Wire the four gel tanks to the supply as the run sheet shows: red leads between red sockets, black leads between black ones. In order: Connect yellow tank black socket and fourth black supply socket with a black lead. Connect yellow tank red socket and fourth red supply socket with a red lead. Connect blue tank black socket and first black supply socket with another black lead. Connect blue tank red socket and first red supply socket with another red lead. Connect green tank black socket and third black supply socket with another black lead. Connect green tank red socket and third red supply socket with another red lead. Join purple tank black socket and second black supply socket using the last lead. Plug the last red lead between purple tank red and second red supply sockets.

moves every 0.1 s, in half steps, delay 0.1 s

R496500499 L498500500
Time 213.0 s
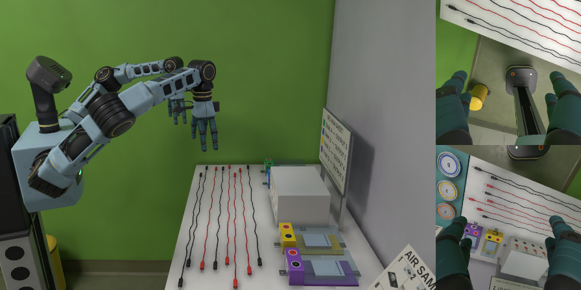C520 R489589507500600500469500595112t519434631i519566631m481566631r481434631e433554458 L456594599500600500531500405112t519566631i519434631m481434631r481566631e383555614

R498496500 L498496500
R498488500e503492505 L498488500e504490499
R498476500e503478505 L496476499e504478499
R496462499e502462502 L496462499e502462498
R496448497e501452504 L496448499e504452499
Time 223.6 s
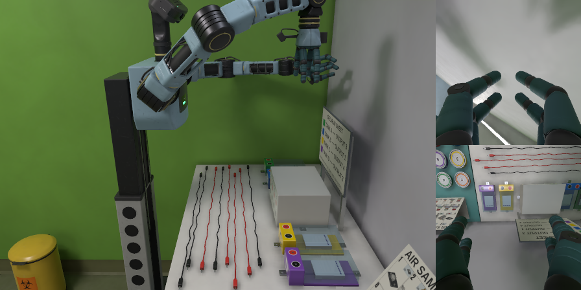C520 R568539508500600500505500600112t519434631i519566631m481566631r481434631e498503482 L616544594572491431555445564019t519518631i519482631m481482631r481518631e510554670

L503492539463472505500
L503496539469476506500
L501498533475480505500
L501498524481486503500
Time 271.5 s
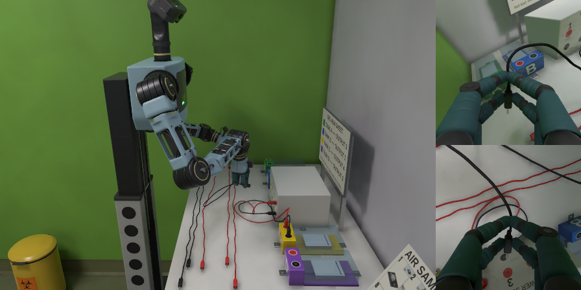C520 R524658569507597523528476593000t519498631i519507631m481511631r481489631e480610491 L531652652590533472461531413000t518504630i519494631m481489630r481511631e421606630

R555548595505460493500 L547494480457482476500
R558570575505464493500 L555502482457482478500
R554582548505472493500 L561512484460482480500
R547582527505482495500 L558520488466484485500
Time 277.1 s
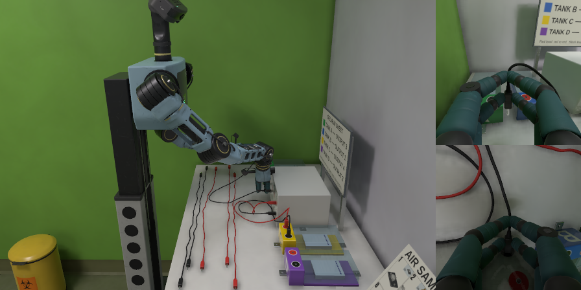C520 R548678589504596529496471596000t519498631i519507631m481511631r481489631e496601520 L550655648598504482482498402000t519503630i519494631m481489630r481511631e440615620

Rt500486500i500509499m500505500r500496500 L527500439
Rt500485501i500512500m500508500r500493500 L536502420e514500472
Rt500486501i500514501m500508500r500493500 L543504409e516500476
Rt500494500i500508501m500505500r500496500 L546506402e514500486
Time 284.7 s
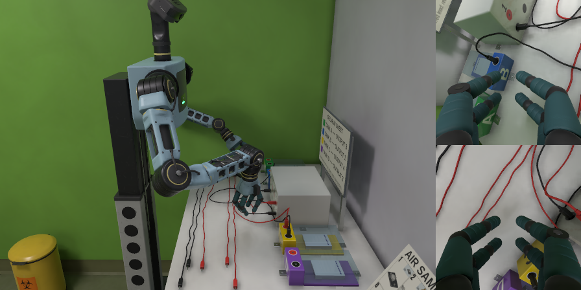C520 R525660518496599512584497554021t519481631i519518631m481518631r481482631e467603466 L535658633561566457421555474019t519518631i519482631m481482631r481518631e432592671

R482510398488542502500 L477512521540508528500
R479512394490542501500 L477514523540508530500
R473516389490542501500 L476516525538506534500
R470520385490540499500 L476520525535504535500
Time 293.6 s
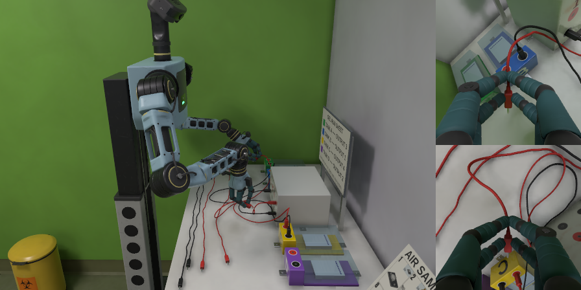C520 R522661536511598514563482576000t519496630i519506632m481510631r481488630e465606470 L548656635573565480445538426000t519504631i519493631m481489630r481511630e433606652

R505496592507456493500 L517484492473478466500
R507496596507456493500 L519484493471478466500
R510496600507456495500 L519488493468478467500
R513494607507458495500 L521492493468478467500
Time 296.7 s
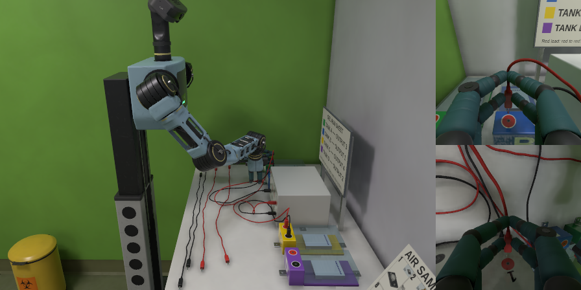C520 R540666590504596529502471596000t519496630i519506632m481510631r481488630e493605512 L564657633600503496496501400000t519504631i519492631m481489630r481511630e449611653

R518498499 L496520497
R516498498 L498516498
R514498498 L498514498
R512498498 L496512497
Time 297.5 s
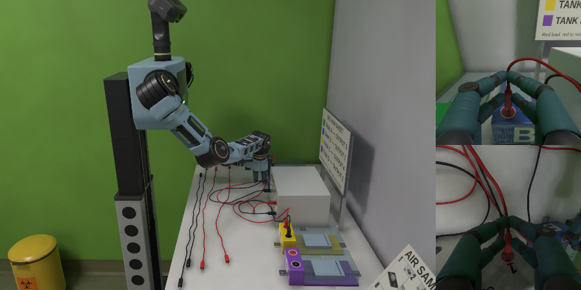C520 R545666590504596529501471596000t519496630i519506632m481510631r481488630e495603514 L564662633600503496496501400000t519504630i519492631m481489630r481511630e451612652

hold
R508498497 L498508498
R517498496 L498516498
R523498497 L496524497
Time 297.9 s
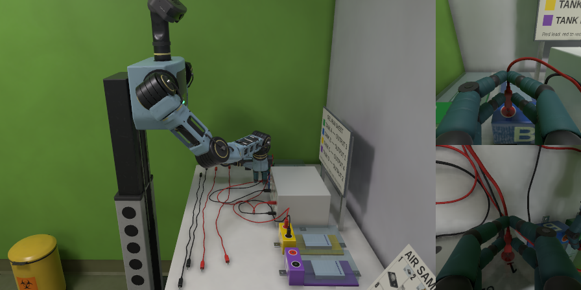C520 R545666589504596529501471596000t519496630i519506632m481510631r481488630e495603515 L563662633600503496496501400000t519504630i519492631m481489630r481511630e452612652

R527498498 L496528497
R529498496 L498528498
R529500496500500498500 L498530498
R525500497
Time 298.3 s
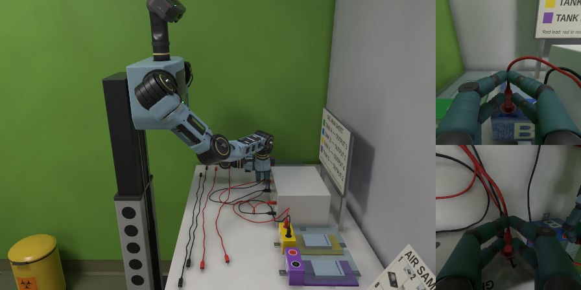C520 R548666589504596529502471596000t519497630i519506632m481510631r481488630e497601516 L563665633600502496496501400000t519504630i519492631m481489630r481511630e454612651

hold
hold
hold
R506500499 L498506500
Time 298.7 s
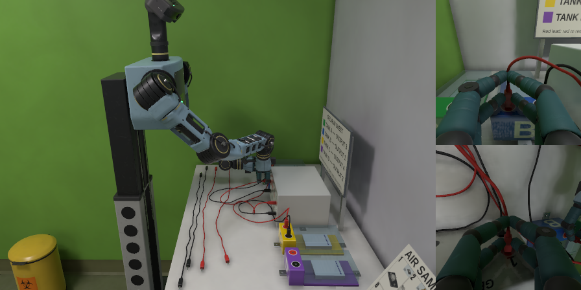C520 R548666589504596529501471596000t519497630i519506632m481510631r481488630e497600517 L563665633600501496496501400000t519504630i519492631m481489630r481511630e456613650

R494500499 L498494500
R490500499 L498492498
L498492498
hold
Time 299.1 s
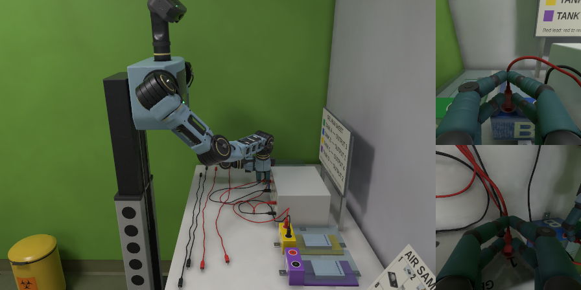C520 R548666589504595529501470596000t519497630i519506632m481510631r481488630e496602516 L564665633600503496496501400000t519504630i519492631m481489630r481511630e454612651

hold
hold
R494498497i500456458m500457463 Li500544459r500458465
Rt500522485i500465472m500465475r500535476 Lt500478485i500535473m500533477r500466477
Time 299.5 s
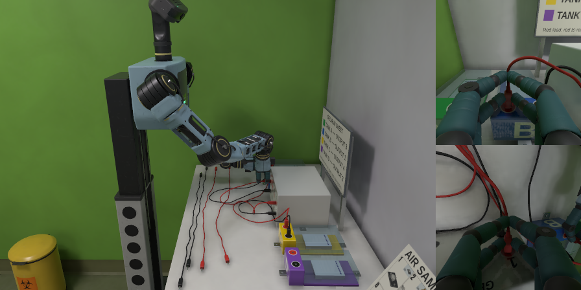C520 R548666589504595529501471596000t519497630i519506632m481510631r481488630e496602515 L564665633600504496496501400000t519504630i519492631m481489630r481511630e453612651

Rt500502496i500489491m500487492r500514493 Lt500497496i500512492m500513494r500487494
Rt500487500i500509499m500505500r500496500 Lt500512500i500492499m500495500r500505500
Rt500485501i500513500m500508500r500493501 Lt500514501i500489500m500493501r500507501
Rt500486502m500507501r500493501 Lt500514502i500488501m500493501r500507501
Rt500495501i500507501 Lt500506501i500494501
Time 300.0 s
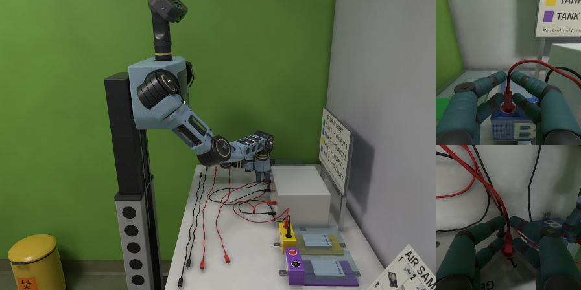C520 R548666589504595529501471596009t519486630i519511630m481515631r481485630e496602515 L564664633600503496496501400009t519513630i519488630m481485630r481515630e453612651

Rm500501500r500499500 Lt500501500m500499500r500502500
R498496498 L496500499
R493480495t500501500 L474496500t500499500r500499500
R485462490 L449490503502500500500t500499500
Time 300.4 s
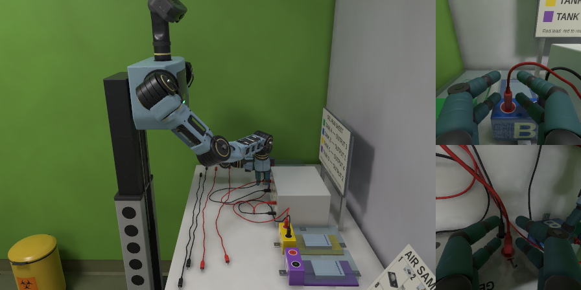C520 R547666589504595529501471596021t519481631i519518631m481518631r481481631e496602515 L563664633600503496496501400021t519519631i519482631m481481631r481519631e453612651

R475444478502504500500 L429486504510502501500
R467438461502508502500 L423484505522504505500
R460444438504514503500 L424486507531506510500
R457460417505520505500 L430488510540506514500
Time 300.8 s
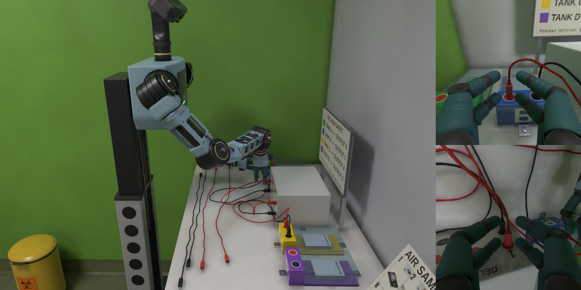C520 R545658587505595530503470595020t519482631i519518631m481518631r481482631e495604510 L554663634600505495495505400020t519518631i519482631m481482631r481518631e444609654

R455478401507526505500 L434492513544506516500
R454492395507530507500 L437494515546506517500
R453500392509532507500 L441496520546506519500
R451504392509534509500 L446498523546506521500
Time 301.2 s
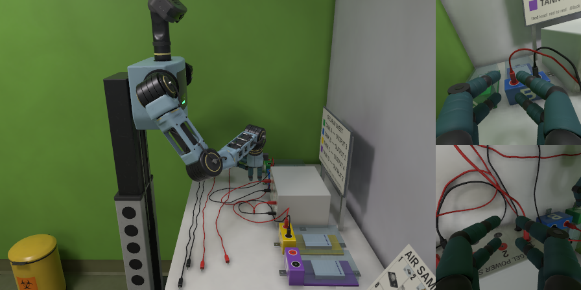C520 R539654575506595532513467594020t519482631i519518631m481518631r481482631e487607495 L545662635599513494491524403020t519518631i519482631m481482631r481518631e433604656

R450506396507536511500 L450500523545504523500
R450506400507538511500 L452500524545504525500
R451504406505538511500 L454500522543504526500
R450502412504538513500 L454500522540504530500
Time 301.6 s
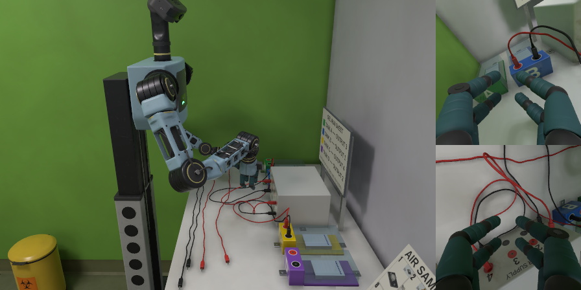C520 R531654557509593535535464587020t519482631i519518631m481518631r481482631e475608480 L536662639596528497483548414020t519518631i519482631m481482631r481518631e423600652

R451502418502538512500 L456502524540504532500
R450502424500538514500 L456504524538504534500
R452504429498536514500 L456504524535504535500
R453504433498536514500 L456504524533506537500
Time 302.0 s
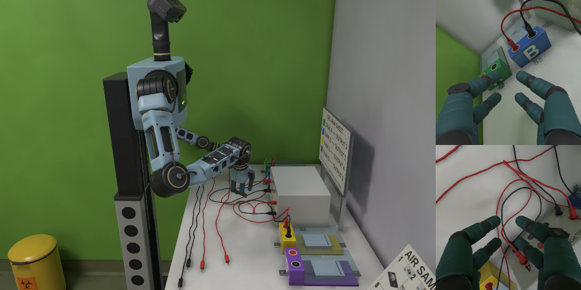C520 R523655543510593535555465576020t519482631i519518631m481518631r481482631e464606469 L529663643590543502472562427020t519518631i519482631m481482631r481518631e414599640

R453504435496536514500 L458504526531508539500
R452506439494538513500 L458504526529508540500
R452508441494538513500 L456504528526510544500
R452510443492536513500 L456504528522510544500
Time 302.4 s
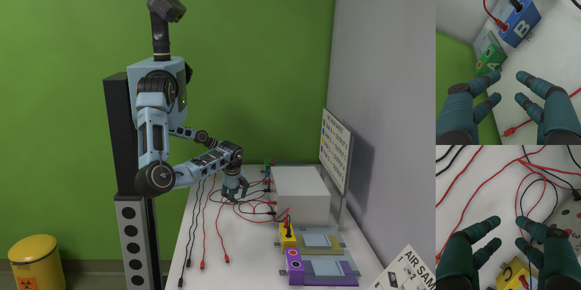C520 R516655534510594533569470565020t519482631i519518631m481518631r481482631e455601462 L523664647581558507458567439020t519518631i519482631m481482631r481518631e411598626

R450512442490536513500 L456502528520514545500
R449512444490536515500 L457502530516516545500
R447514444488536514500 L457502530514518546500
R445516446488536512500 L457502532510520546500
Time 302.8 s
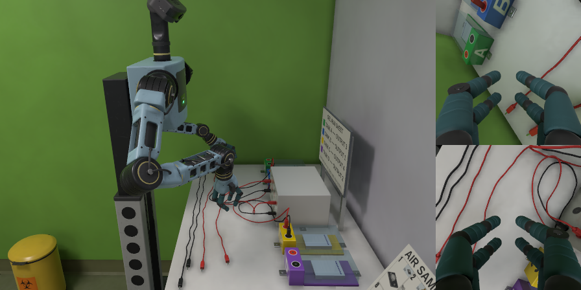C520 R507657523509596526585479549020t519482631i519518631m481518631r481482631e447596457 L515665651564576510436560452020t519518631i519482631m481482631r481518631e411598623

R441520443486536512500 L455502530508522546500
R439520443486536512500 L453500532506526543500
R436524438484536512500 L449500533504528543500
R433526434484536510500 L449502535502530541500
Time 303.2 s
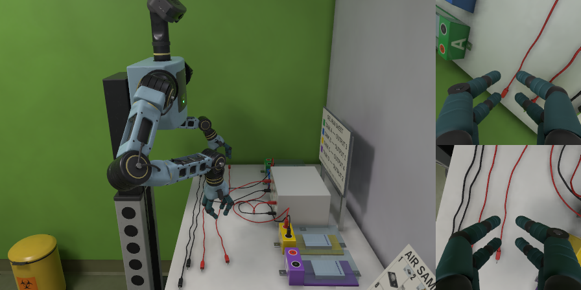C520 R498660514506598518594488532020t519482631i519518631m481518631r481482631e441590452 L507665656544589508418544464020t519518631i519482631m481482631r481518631e411598632

R429532429484534510500 L444504537500530540500
R428536425485532508500 L442508536500532540500
R428540423485530508500 L438516538499534538500
R432544424487528506500 L434524539499534536500
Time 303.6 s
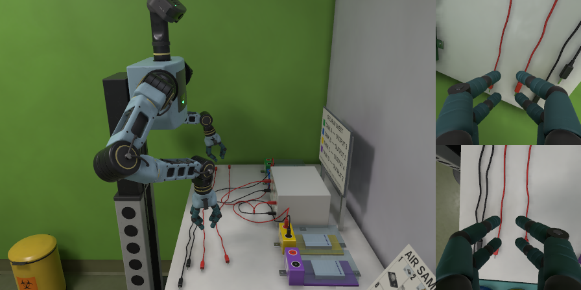C520 R487665503504600509599495514020t519482631i519518631m481518631r481482631e436580448 L498666662525597504405525479020t519518631i519482631m481482631r481518631e412595644

R439544429489524507500 L436530537499532532500
R450540438491520505500 L441534534498528528500
R462532452492514503500 L452534528499522522500
R473524464493508503500e486492502 L463530521500516516500
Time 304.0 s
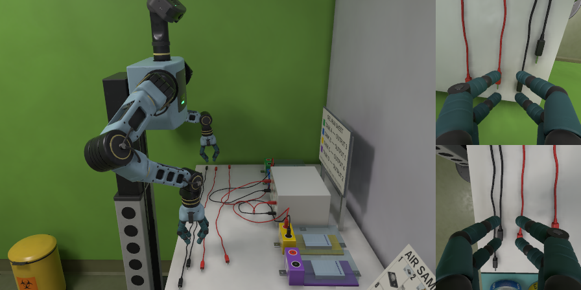C520 R478671492501600503600498501020t519482631i519518631m481518631r481482631e433573445 L489670667509600501401509495020t519518631i519482631m481482631r481518631e413591653

R483516479e490498503 L476520513501510508500
hold
hold
hold
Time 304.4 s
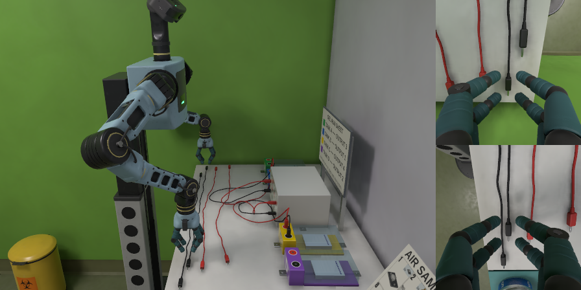C520 R474675487500600500600500496020t519482631i519518631m481518631r481482631e432571445 L483675670500600500400500504020t519518631i519482631m481482631r481518631e414590655

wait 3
R502500502 L502500502
R504500503 L502502502
hold
hold
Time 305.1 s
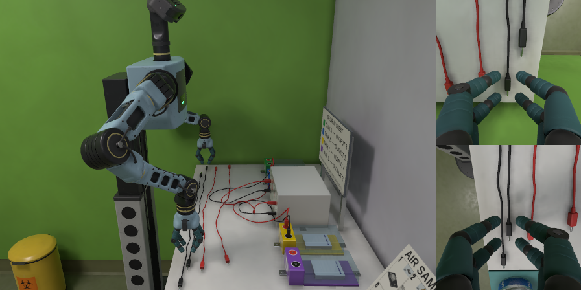C520 R474675487500600500600500496020t519482631i519518631m481518631r481482631e432572445 L482675670500600500400500504020t519518631i519482631m481482631r481518631e414590656

hold
R502514500500508500500 L502514500
R504528501500514500500t500505498i500492497m500492497r500508497 L502528500500502500500
R504542501500518500500t500502500i500498500m500498500r500503500 L502544500
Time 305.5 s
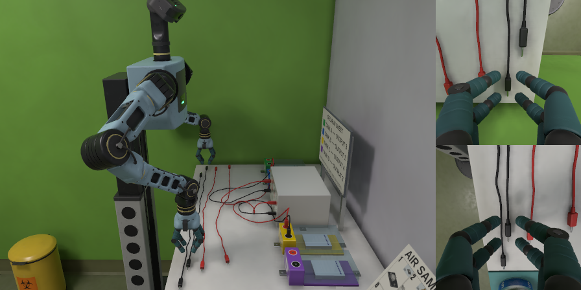C520 R474676487500600500600500494020t519482631i519518631m481518631r481482631e431573446 L483676670500600500400500504020t519518631i519482631m481482631r481518631e414590656

R504548501500516500500t500507498i500489497m500490497r500510497 L502550500
R504546501t500498501i500502501m500502501r500498501 L500548500
R502538500500506500500t500505498i500491497m500491497r500508497 L500540500
R500528500t500498502i500505502m500504502r500496502 L500530500
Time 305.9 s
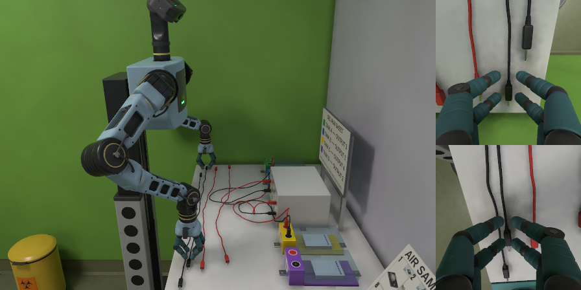C520 R475683487500600500599500486010t519486630i519512630m481512629r481488630e428579450 L483684670500600500400500505020t519518631i519482631m481482631r481518631e416593655

R500522500t500498501 L500522500
Rm500507502r500493503
Rr500492503
Rm500502500r500490504 L500504498500500502500
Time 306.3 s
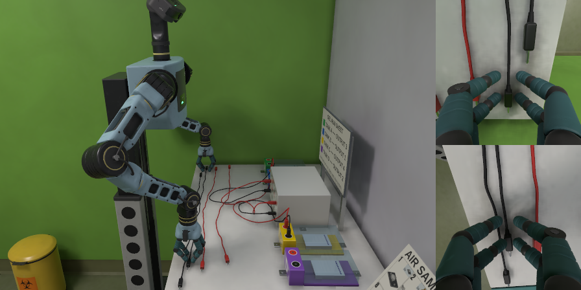C520 R474685487500600499599500485014t519485631i519515631m481515631r481490628e428582452 L483687671501600500400501505020t519518631i519482631m481482631r481518631e418594655

R502510498502500498500t500505500i500495500m500496500r500491504 Lt500496500i500505500m500504500r500495500
Rr500492504
Rt500499500i500495500r500497501 Lt500495500m500504500r500495500
Rt500499500i500495500m500495500 Lt500495500i500505500m500504500r500495500
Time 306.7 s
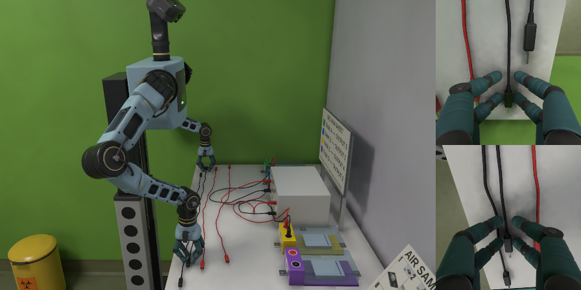C520 R474686487500600500599500485010t519485631i519512631m481513631r481484630e428582452 L483687671500600500400500505014t519515631i519484631m481485631r481514631e418595655

Ri500495500m500495500 Lt500495500i500505500m500504500r500495500
Ri500495500m500500501 Lt500495500i500505500m500499500r500499500
Ri500495500m500501500 Lt500495500i500505500m500499500
Ri500495500 Lt500495500i500505500
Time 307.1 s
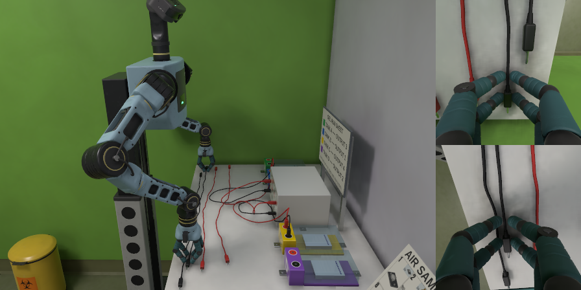C520 R474686487500600500599500485006t519484631i519506631m481511632r481484630e428582452 L483687670500600500400500505003t519508631i519489631m481485631r481513631e418595655

Ri500495500 Lt500495500i500505500
Rt500512495i500483490m500479490r500517493 Lt500495500i500505500
Rt500524487i500468474m500463475r500534480 Lt500494500i500506500
Rt500532480i500462460m500456461r500544466 Lt500492496i500512495m500510496r500489496
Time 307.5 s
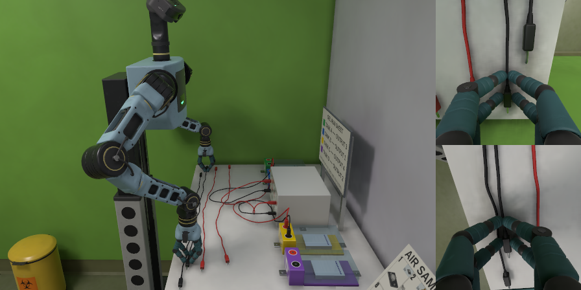C520 R474686487500600501599500485000t519486630i519499630m481509630r481485630e428582452 L483686670500600500400500505000t519506632i519490632m481485631r481513631e418595655

Rt500530481i500463462m500458462 Lt500479487i500531481m500530484r500470483
Ri500464463 Lt500469477i500544463m500543469r500457467
R504502501 Lt500466473i500547457m500545463r500455461
R504496501 L500496498t500466474
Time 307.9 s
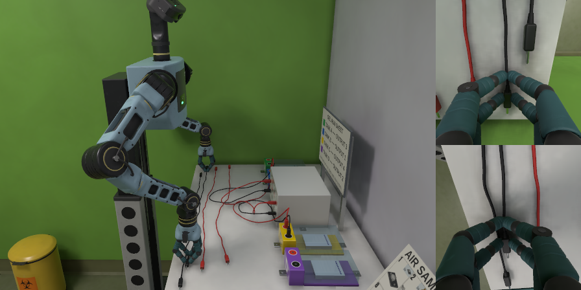C520 R474686487500600500599500485000t519489629i519498629m481507630r481485630e428582452 L483686670500600499400500505000t519504631i519492632m481488630r481510631e418595655

R504484503 L501484496t500469476i500544459
R503468505r500543467 L501468494
R501452508 L499452492
R500444512 L500444488
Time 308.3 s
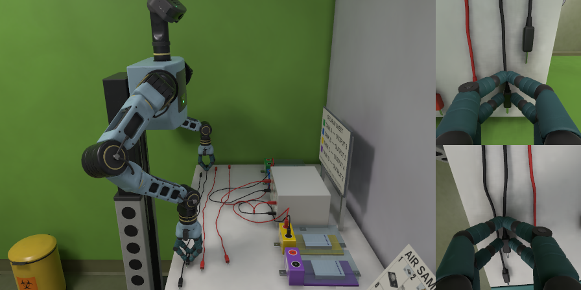C520 R475683487500600500599500485000t519489629i519498629m481507630r481485630e428581451 L483684670500600500400500505000t519503630i519493631m481488630r481510631e417594655

R500446514 L500446486
R501460510 L499462490
L501478494
hold
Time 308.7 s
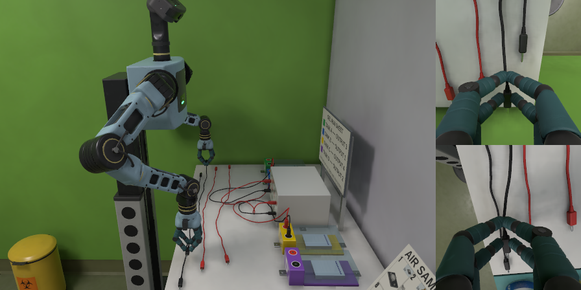C520 R475676489501600500599500485000t519489629i519498629m481507630r481485630e429576448 L483676668500600500400500505000t519503630i519493631m481488630r481510631e414591655

R500498502
L500500500
hold
hold
R510488512500494500500 L516486498499494494500
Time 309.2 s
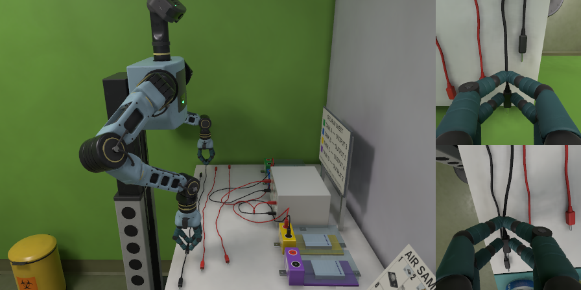C520 R475675489500600500599500485000t519489629i519498629m481507630r481485630e429575448 L483675668500600500400500505000t519502630i519493631m481488630r481510631e414590655

R523476525500488500500 L533472495496488485500
R537462542498482500500 L554458489495482477500
R547456555498476500500 L568454487492478471500
R555454566498470498500 L579458485491476466500
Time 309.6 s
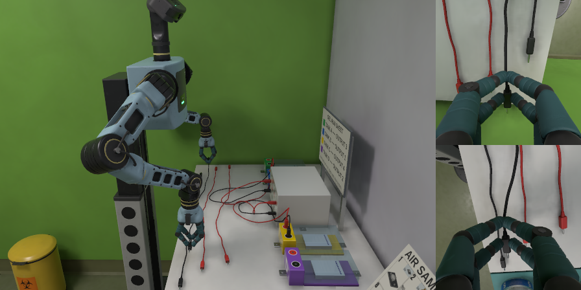C520 R477673491500600500599500489000t519489629i519498629m481507630r481485630e430577448 L486673667504600499400504502000t519502630i519493631m481488630r481510631e413591654

R560456575498464498500 L583466483489474462500
R562464577498462498500 L583476483487474460500
R562472575496460499500 L579486483484474459500
R559480571496460499500 L573492484482476459500
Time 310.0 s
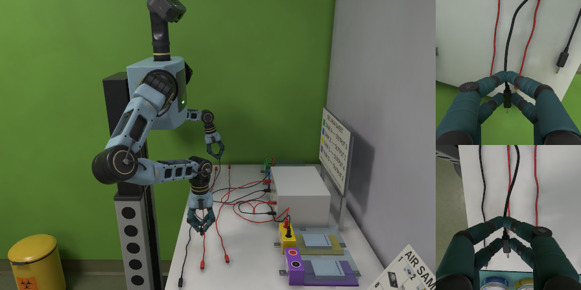C520 R486665503501600499600499508000t519489629i519498629m481507630r481485630e434587453 L500666664525597495404524486000t519502630i519493631m481488630r481510631e414594650

R555486568498458500500 L569494485480476459500
R550490564498458500500 L562494489478476458500
R546492561500458498500 L558494490475478460500
R542494558500460498500 L556492490475478460500e511522465
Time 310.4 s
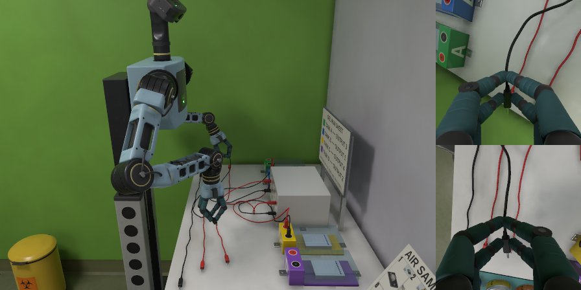C520 R494663513502600497596499527000t519489629i519498629m481507630r481485630e443599460 L511664662544589490413540472000t519502630i519493631m481488630r481510631e416599644

R543494557500460500500 L552490491473480462500e513522467
R541496554498460500500 L550490491471480464500e516522472
R539496552498460500500 L548488493469480465500
R539498552500460500500 L547488495466480467500
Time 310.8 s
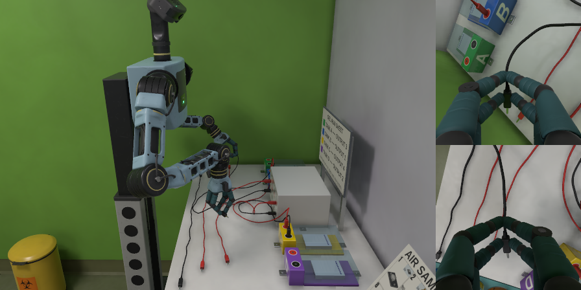C520 R502662522503600497588499548000t519489629i519498629m481507630r481485630e451605467 L520663660563576485427552455000t519502630i519493631m481488630r481510631e418602639

R537498552500460500500 L545488494466480467500
R537498552500458500500 L545488494464480469500
R539498552500458500500 L543488494464480469500
R539496552500460500500 L545486494462480470500
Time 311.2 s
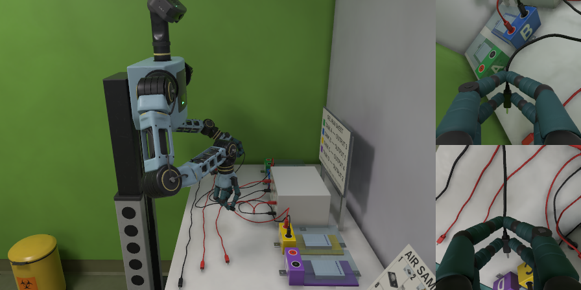C520 R509662532503600497573500569000t519489629i519498629m481507630r481485630e460609473 L529660659579558479444553436000t519502630i519493631m481488630r481510631e421605636

R541496554500460500500 L545486494461480472500
R541494556502460500500 L546486492461480474500
R544492561502460500500 L548486493461480474500
R545490565502460500500 L549484493461478474500
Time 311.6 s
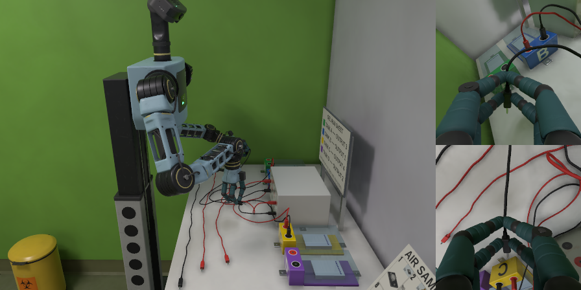C520 R515661540504600497556500583000t519489629i519498629m481507630r481485630e469611480 L537658658589540478460545420000t519502630i519493631m481488630r481510631e427610631

R549492568502460502500 L551482493461478476500
R557502569502458500500 L554484491461478476500
R563518568502460500500 L558488490459478478500
R565542558502460500500 L564496491459478478500
